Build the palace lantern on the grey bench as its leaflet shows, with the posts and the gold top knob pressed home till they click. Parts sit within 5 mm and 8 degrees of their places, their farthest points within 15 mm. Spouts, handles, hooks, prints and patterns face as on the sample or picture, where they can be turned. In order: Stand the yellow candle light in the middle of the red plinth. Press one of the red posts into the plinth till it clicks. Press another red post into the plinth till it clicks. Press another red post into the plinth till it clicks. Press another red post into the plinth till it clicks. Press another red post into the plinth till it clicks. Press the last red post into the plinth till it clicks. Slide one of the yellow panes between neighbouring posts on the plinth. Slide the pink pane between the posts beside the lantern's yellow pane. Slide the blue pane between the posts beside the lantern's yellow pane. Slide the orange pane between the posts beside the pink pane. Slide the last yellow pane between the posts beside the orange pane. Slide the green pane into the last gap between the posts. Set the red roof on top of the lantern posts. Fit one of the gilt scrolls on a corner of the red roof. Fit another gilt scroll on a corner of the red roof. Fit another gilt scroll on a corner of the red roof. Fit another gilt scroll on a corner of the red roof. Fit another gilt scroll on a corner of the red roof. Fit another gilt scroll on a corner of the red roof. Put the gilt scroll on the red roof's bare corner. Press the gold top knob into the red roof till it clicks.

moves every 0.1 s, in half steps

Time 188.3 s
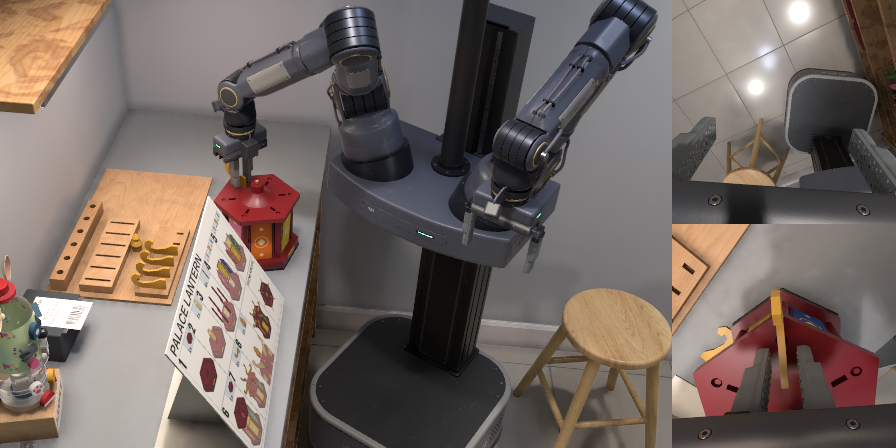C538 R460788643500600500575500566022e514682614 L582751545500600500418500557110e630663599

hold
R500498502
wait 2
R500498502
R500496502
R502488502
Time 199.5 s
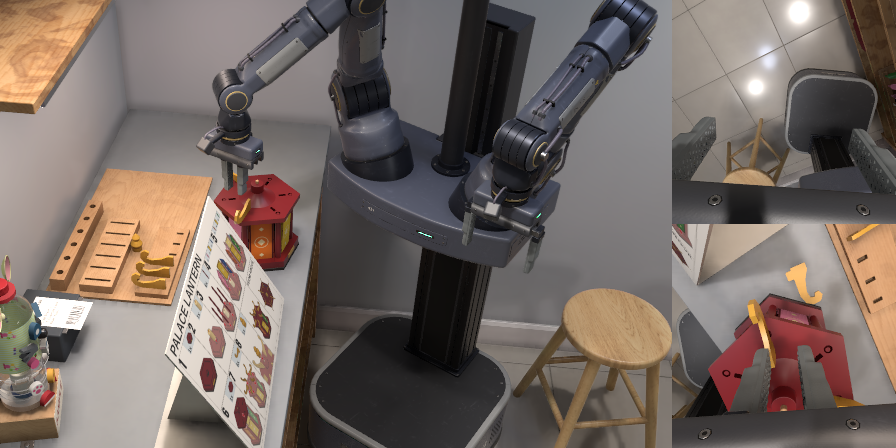C538 R458774617500600500414500551022e517667634 L582751545500600500418500557110e630662599

R458496495500536500500e482518467
R458498495500538500500e480520467
R458500493498538500500e478524467
R458502493498536502500e478524469
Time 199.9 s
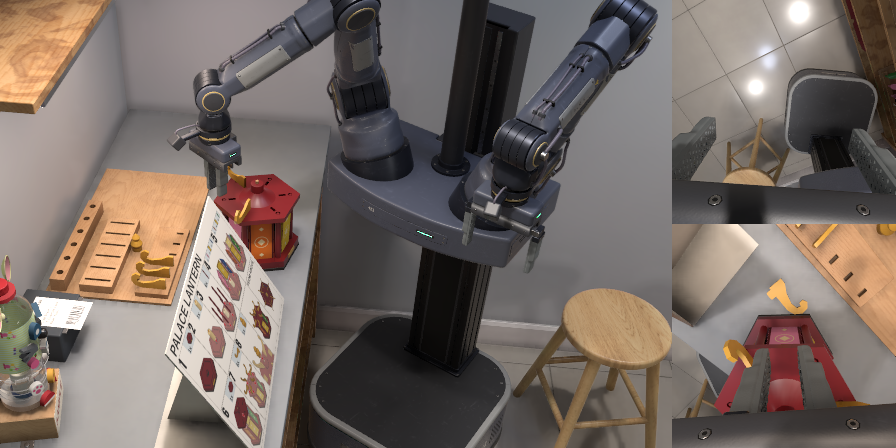C538 R448774615501600500432500573022e512672627 L582751545500600500418500557110e630662599

R458502493500536502500
R460502494500538500500
R460504494500538500500
R458508495500538500500
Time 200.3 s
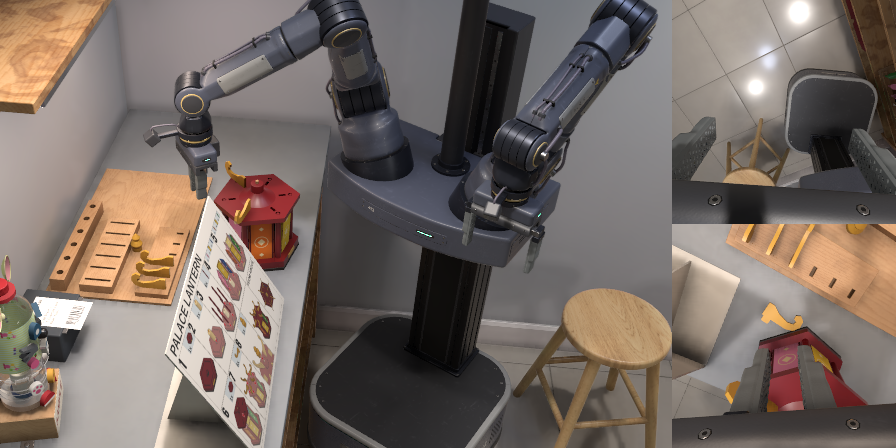C538 R439774613500600500455500589022e507677620 L582751545500600500418500557110e630662599

R458514495500536500500
R458522493498536500500
R458532493500536500500
R462542496500534502500e466548468
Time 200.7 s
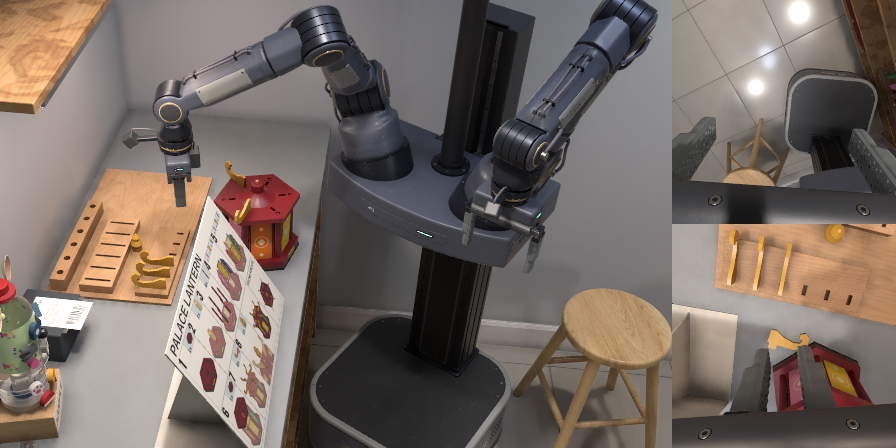C538 R430779611501600500482500598022e499685615 L582751545500600500418500557110e630662599

R466548496500530502500e468548472
R472560496500526500500e463550476
R476578497498522500500e461556478
R482586499498516502500
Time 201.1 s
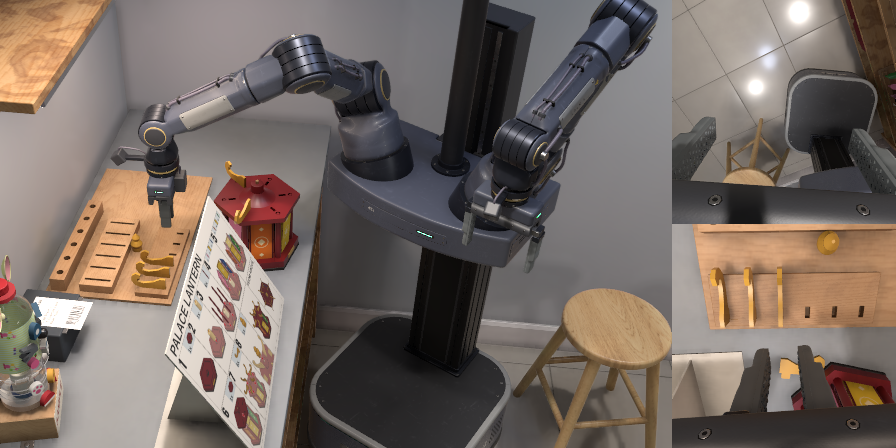C538 R423793610501600500502500600022e491696609 L582751545500600500418500557110e630662599

R490582499500510502500
R496562500
R498536502498502500500
R500516502
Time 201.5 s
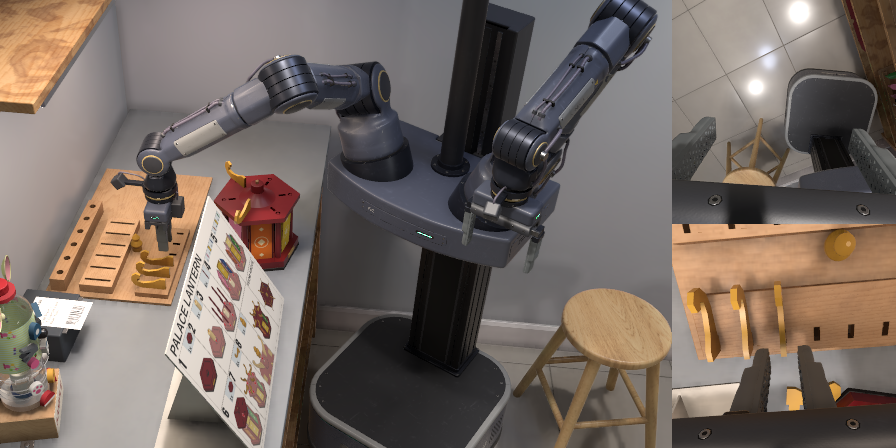C538 R421807610500600500507500600022e486704607 L582751545500600500418500557110e630662599

R502506502500500500500
hold
hold
hold
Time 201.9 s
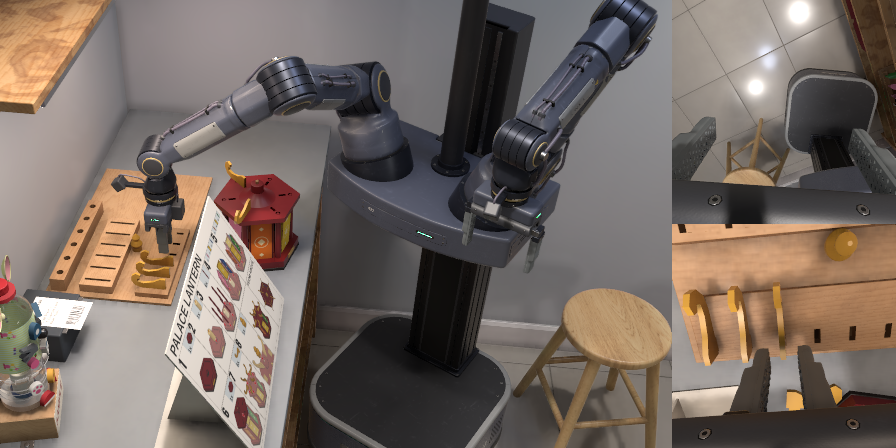C538 R421808610500600500507500600022e486705607 L582751545500600500418500557110e630662599

R500508500
R500520498
R500536500
R500546500e489534489
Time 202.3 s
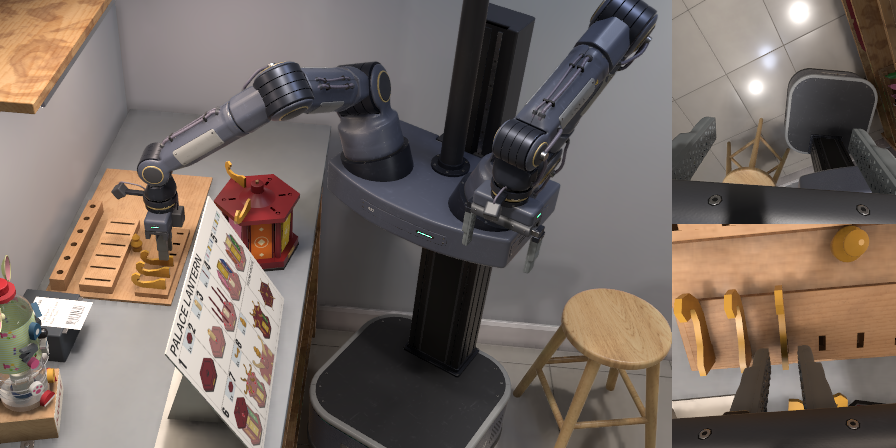C538 R421814610500600500508500600022e484708606 L582751545500600500418500557110e630662599

R500540502
R500524502500500502478
R502510502
hold
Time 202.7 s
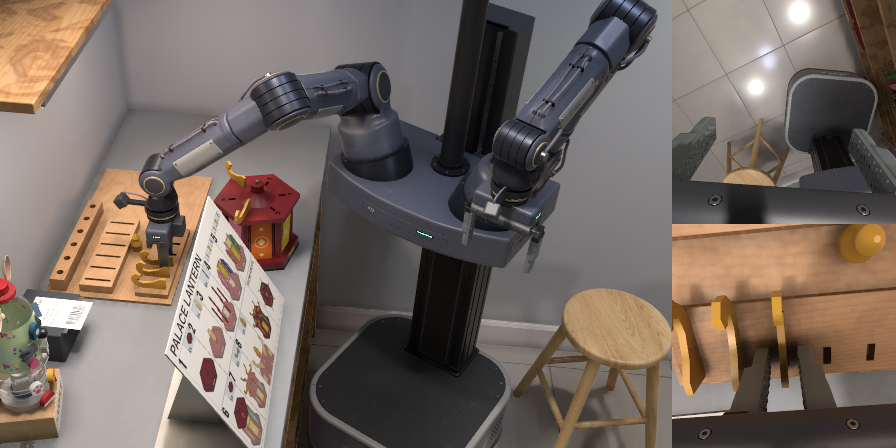C538 R421819610500600500507500600022e483712605 L582751545500600500418500557110e630662599

R500500500
hold
hold
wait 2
R502486502
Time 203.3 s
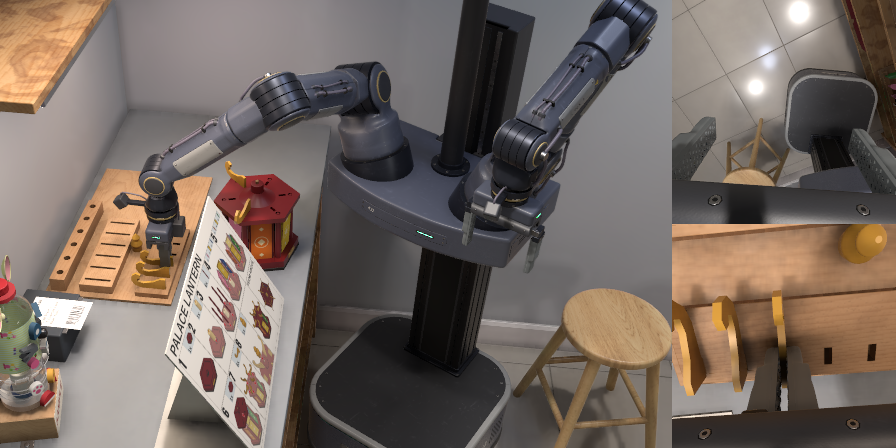C538 R421819609500600500508500600005e483712605 L582751545500600500418500557110e630662599

R502468502
R502440502
R504416502500496498500e525454510
R510404503500490498500e531446514
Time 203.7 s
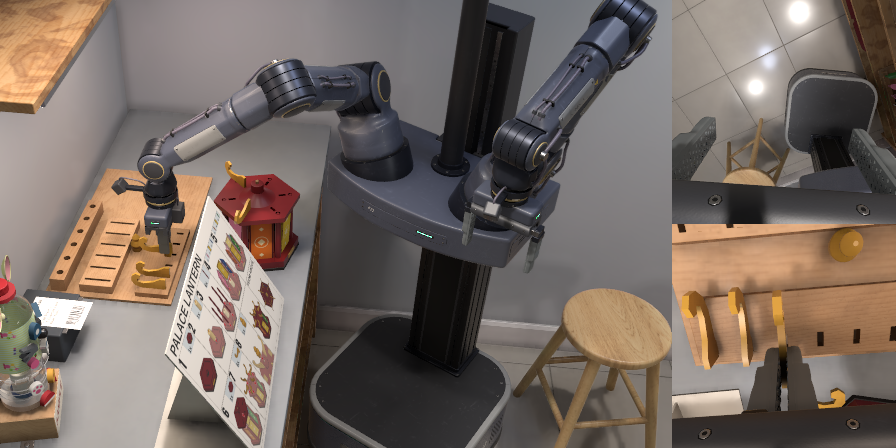C538 R422808610500600500506500600005e486705606 L582751545500600500418500557110e630662599

R514398503500484500500e537438518
R520414505500480500500e535444520
R522432507500476500500e531454520
R524442507500472500500e529460520
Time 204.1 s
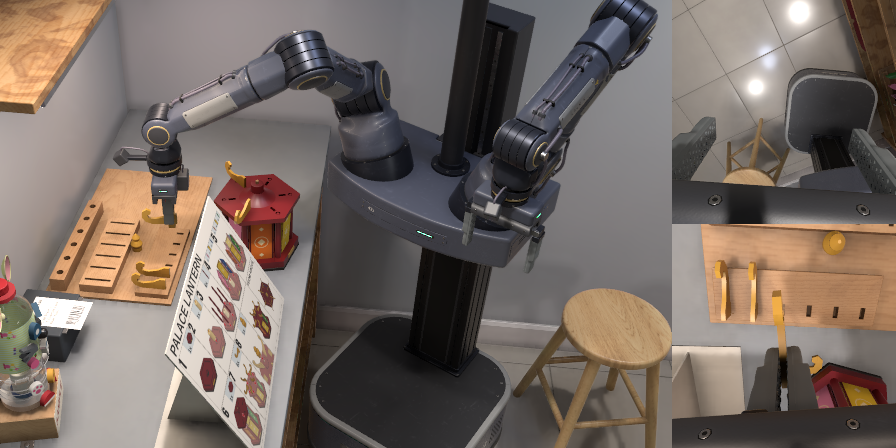C538 R425789610500600500491500600005e494692611 L582751545500600500418500557110e630662599

R528448508500468500500
R530454508500466500500
R532462508502464500500
R534468508502462500500
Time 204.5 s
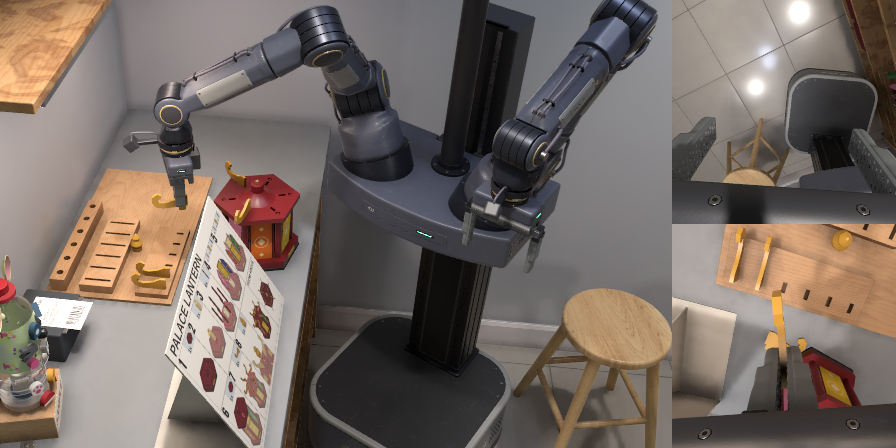C538 R432779612500600500466500594005e501683617 L582751545500600500418500557110e630662599

R534474508500462500500
R534478508500462498500
R534482508500462498500e521476523
R532486508500462500500e523478521
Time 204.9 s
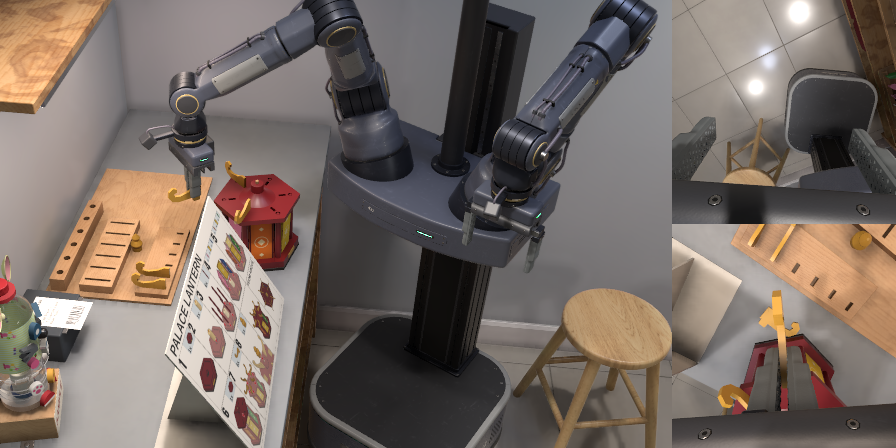C538 R439774613500600500440500580005e506676623 L582751545500600500418500557110e630662599

R532488508500462500500
R534490508500462500500
R534494508500462500500
R532496508500464500500
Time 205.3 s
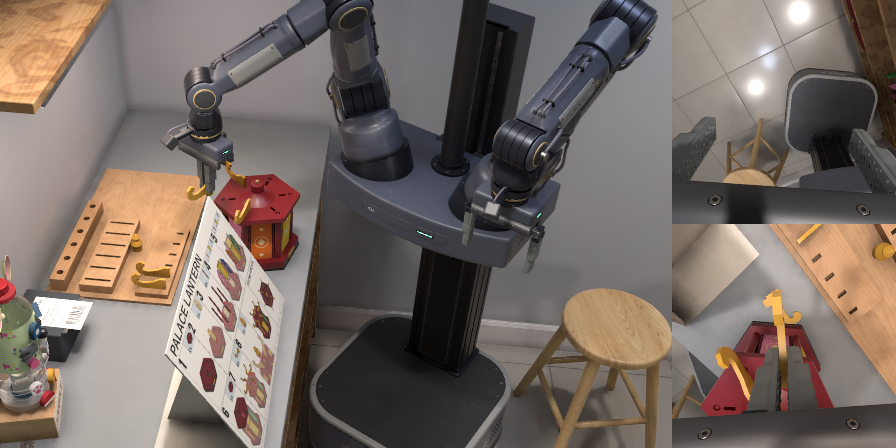C538 R446772614500600500420500560005e510671629 L582751545500600500418500557110e630662599

R534496508500462500500
R534498508500462500500
R534498508500462500500e513486523
R532498508500462500500
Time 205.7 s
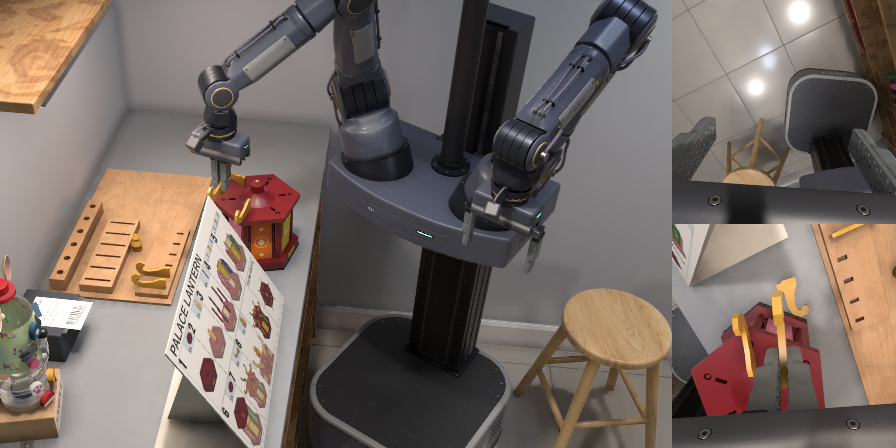C538 R452772615500600500407500538005e513666636 L582751545500600500418500557110e630662599

R531500510500462500500
R531500510500464500500
R534498508500464500500
R534498508500462500500
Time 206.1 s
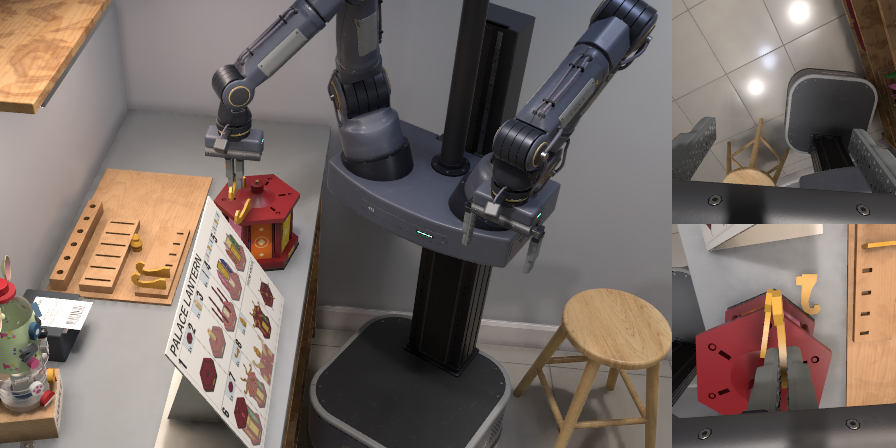C538 R460772617500600500400500506005e515663643 L582751545500600500418500557110e630662599

R534500508500462498500
R532500508500462498500e506490526
R532500508500462500500
R533500510500462500500
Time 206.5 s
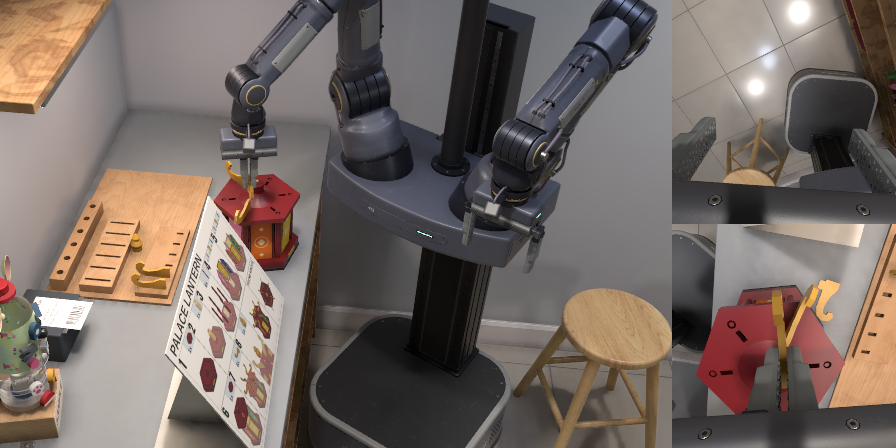C538 R467772619500600500403500477005e516661650 L582751545500600500418500557110e630662599

R534502508500462500500
R532506508500464500500
R534510508500462500500
R532516508500464500500
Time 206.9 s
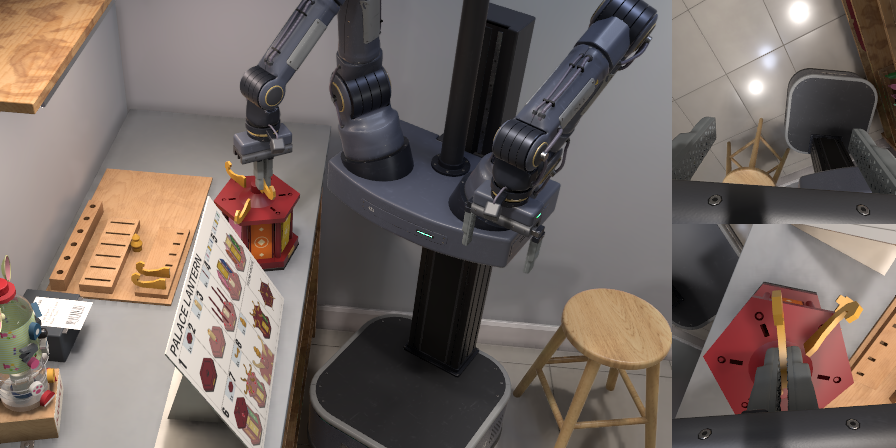C538 R474773620500600500413500450005e516659656 L582751545500600500418500557110e630662599

R530524508500468500500
R520534507500478500500
R512542505500486500500
R506534502500492500500
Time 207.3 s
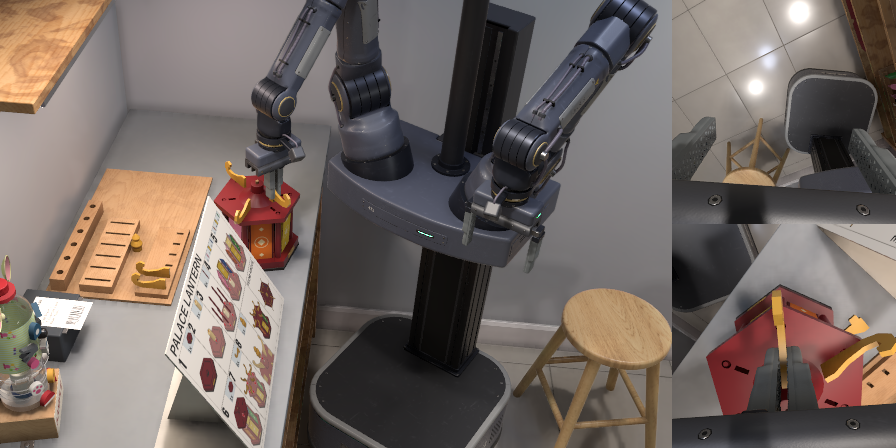C538 R479781621500600501424500435005e513660654 L582751545500600500418500557110e630662599

R504520502
R502506502498500500500
hold
R500500502
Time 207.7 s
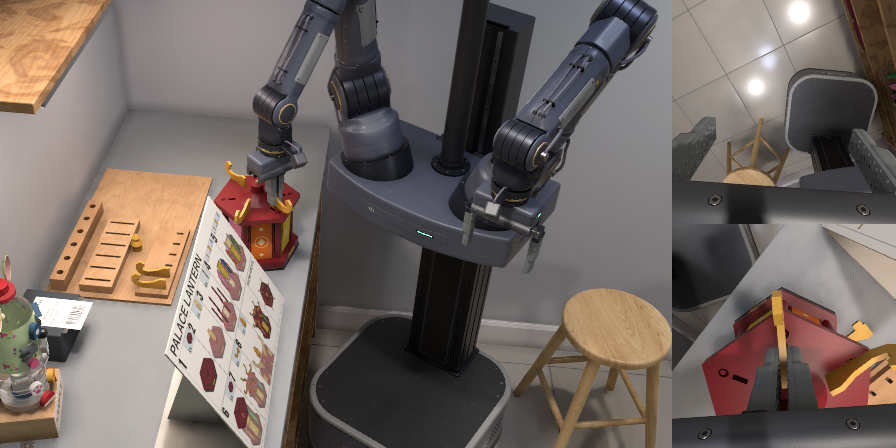C538 R479783621500600500425500434005e512661652 L582751545500600500418500557110e630662599

R500500502
hold
R500502502e505502490
R498508500
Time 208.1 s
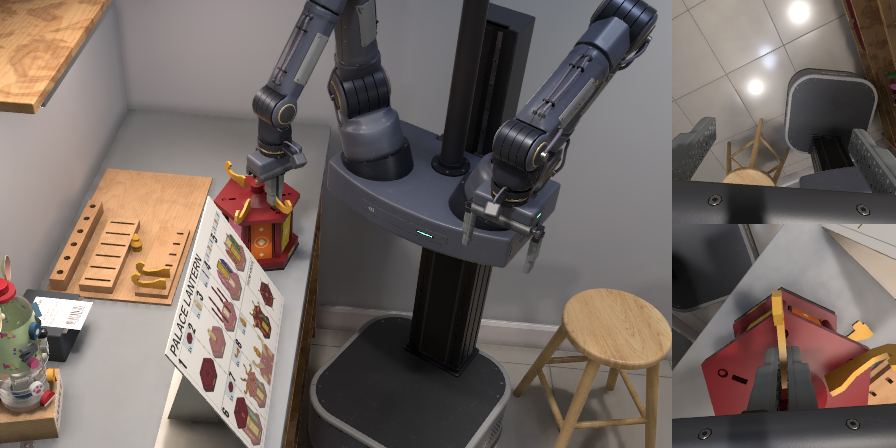C538 R479784621500600500425500434005e512661651 L582751545500600500418500557110e630662599

R500508500
R502504502
R502502504
R504502506
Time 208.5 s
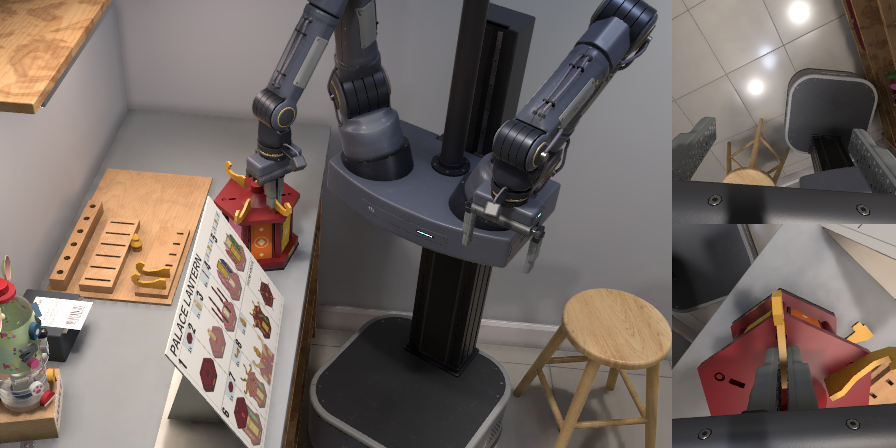C538 R479785621500600500425500434005e512661649 L582751545500600500418500557110e630662599

hold
R504502506
R502506504
R502508504
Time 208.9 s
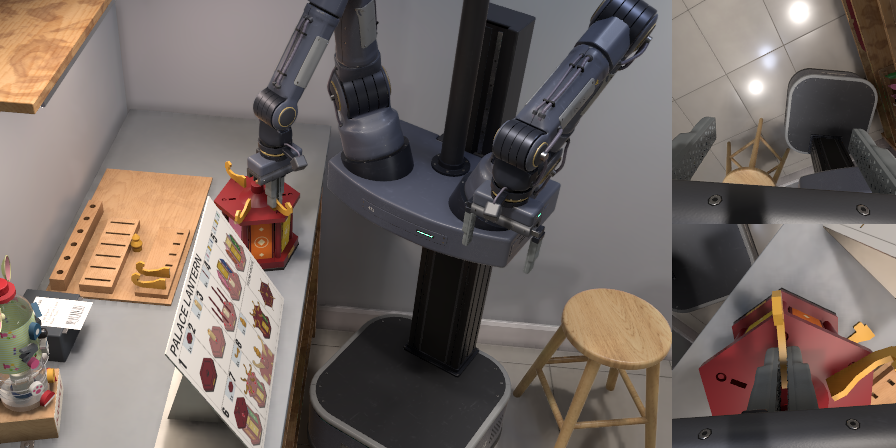C538 R479786621500600500425500434005e512661649 L582751545500600500418500557110e630662599

R500510502
R500510500
R500508502
R500502502
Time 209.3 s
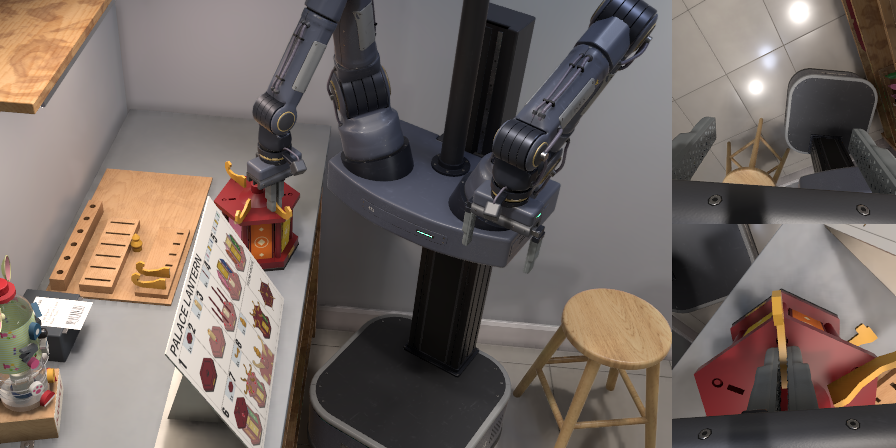C538 R479788621500600500425500434005e510662647 L582751545500600500418500557110e630662599

hold
hold
R500500502500500500517
hold
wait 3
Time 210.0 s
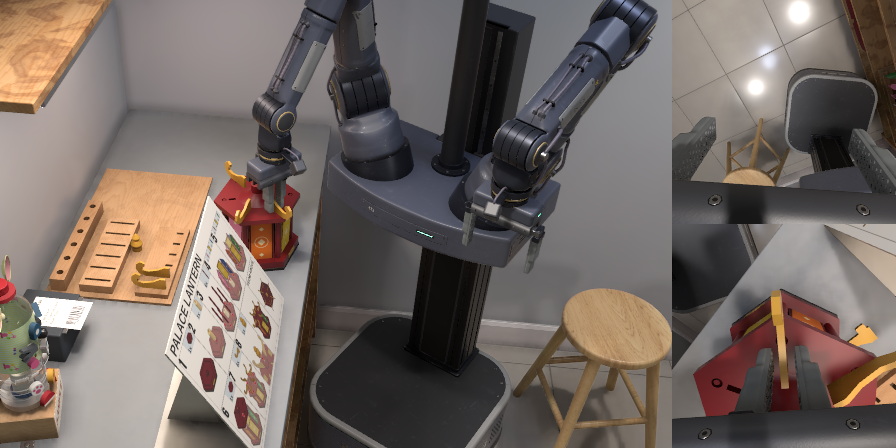C538 R479788621500600500425500434022e510662647 L582751545500600500418500557110e630662599

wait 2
R500498502
hold
R500496502
R502490502
R502480502
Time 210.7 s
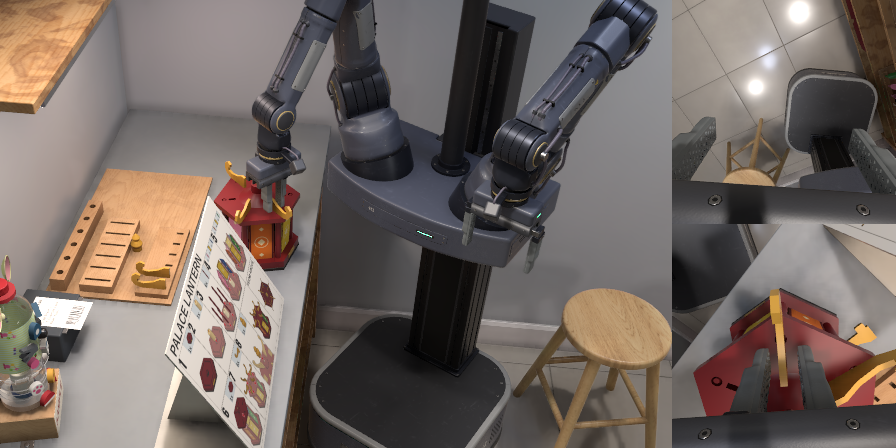C538 R479787621500600500425500434022e511662648 L582751545500600500418500557110e630662599

R500464502
R496446502500498500500
R476444502500492500500
R446456505500482500500e486498527
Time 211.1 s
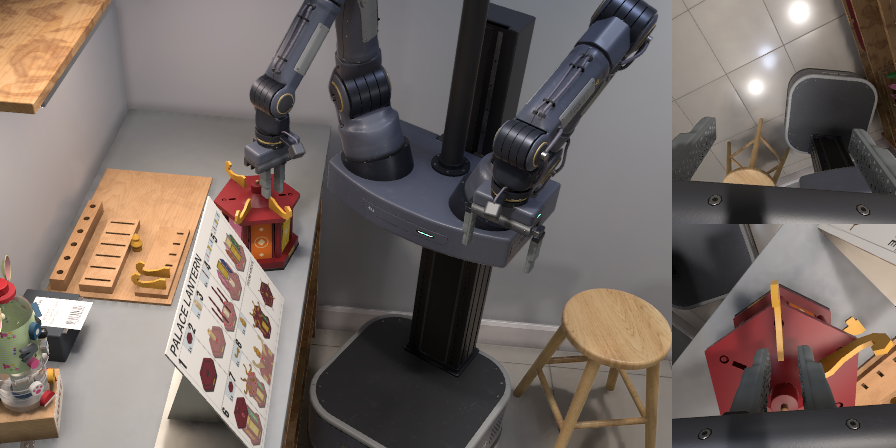C538 R477777621500600500427500432022e513659658 L582751545500600500418500557110e630662599

R420474503500472500500e468506498
R402490498500466500500
R394500489500462500500
R395502479500462502500
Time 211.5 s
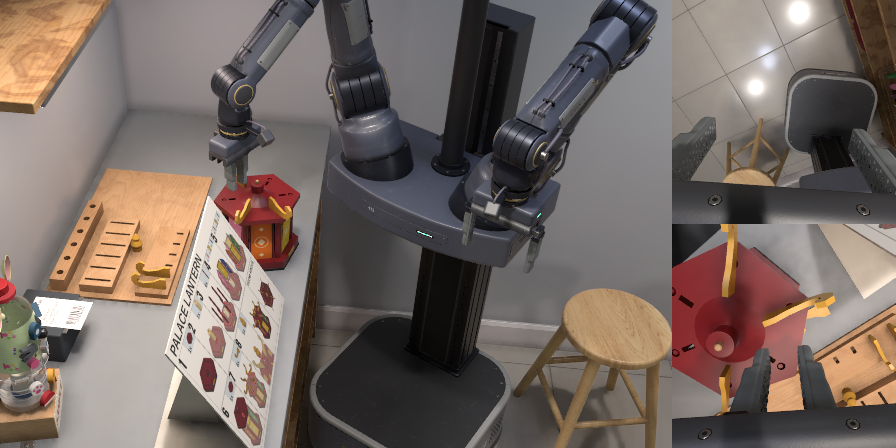C538 R456774620501600500446500416022e503662654 L582751545500600500418500557110e630662599

R400504472500462502500
R408510464500464500500
R418522461500468500500e445542444
R428532459498470502500e449548445
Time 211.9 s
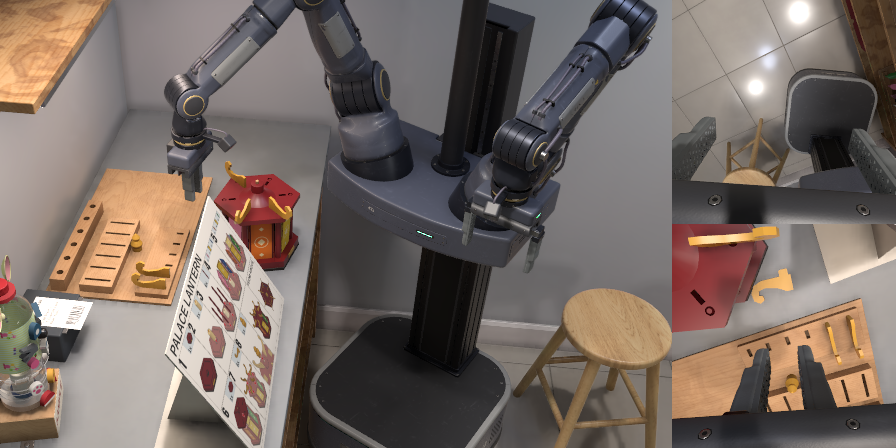C538 R436776612501600501470501405022e490670642 L582751545500600500418500557110e630662599

R440544458498474502500
R450556461498478502500
R462568468498482502500
R471578476500486500500
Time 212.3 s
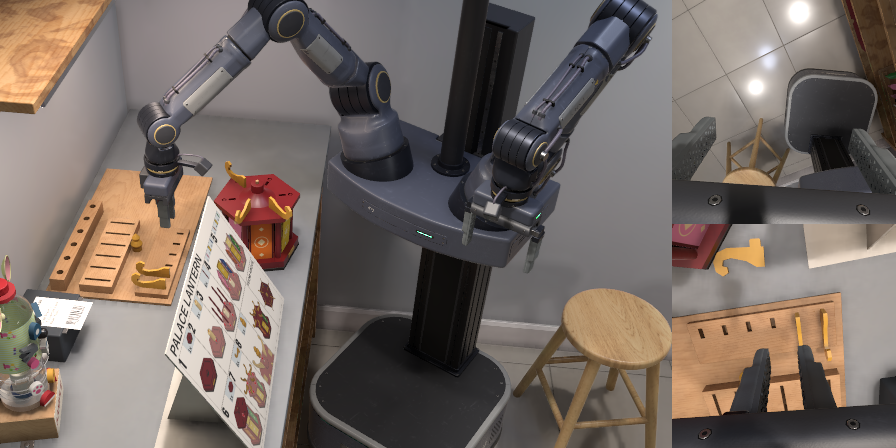C538 R425787604500600500486500401022e479682633 L582751545500600500418500557110e630662599

R481580483500490500500
R489578489
R494564494498498502500e480542475
R498540498
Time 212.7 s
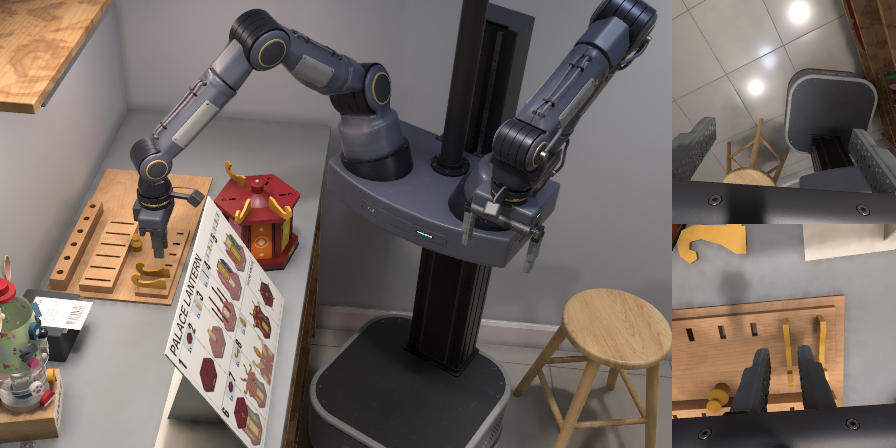C538 R421806601501600500492500400022e472693626 L582751545500600500418500557110e630662599

R502520500
hold
hold
hold
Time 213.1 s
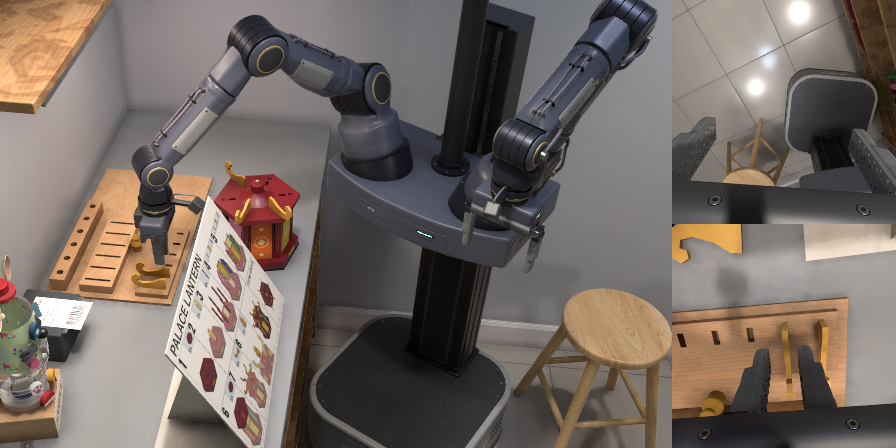C538 R421808601500600500492500400022e471695626 L582751545500600500418500557110e630662599

R500508500
R498520498
R498536500
R500546500
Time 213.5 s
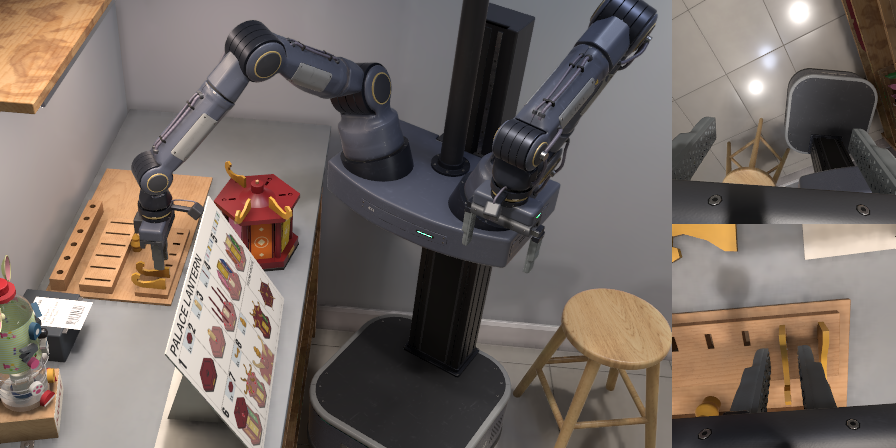C538 R420812600500600500492500400022e469698624 L582751545500600500418500557110e630662599

R502538500
R502524502500500500478
R502510502
R500504500
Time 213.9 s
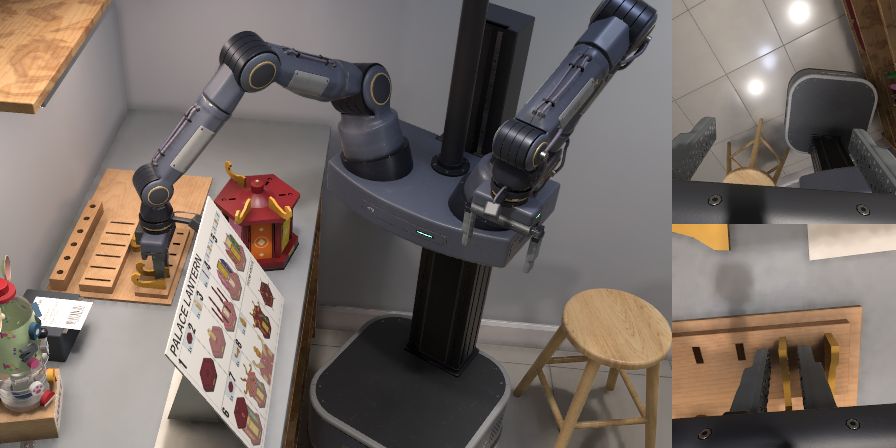C538 R420819600500600500492500400017e467702623 L582751545500600500418500557110e630662599

R500500500
hold
hold
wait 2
R502486502
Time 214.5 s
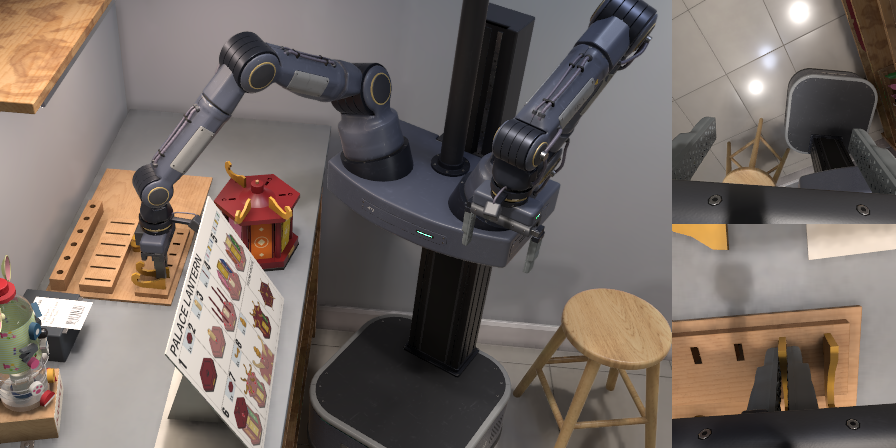C538 R420819600500600500492500400005e467702623 L582751545500600500418500557110e630662599

R502468502
R504442504500504500500
R508420506500506500500e531450512
R515414513500514500500
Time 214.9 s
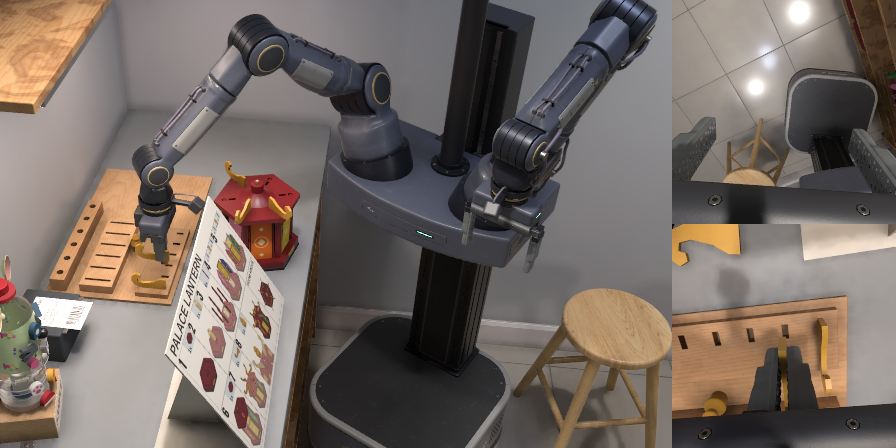C538 R421806601500600500489500401005e471694626 L582751545500600500418500557110e630662599

R525418522500522500500
R530430528500528500500
R534440530502532500500
R536450532502534500500
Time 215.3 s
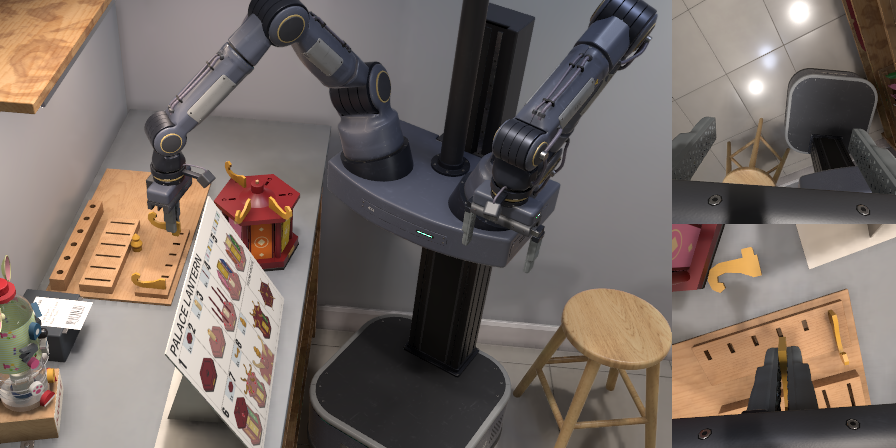C538 R428791607499600500467500406005e480682631 L582751545500600500418500557110e630662599

R538458534500536500500
R540464537500538498500
R540470535500538498500e539470514
R540472535500540500500
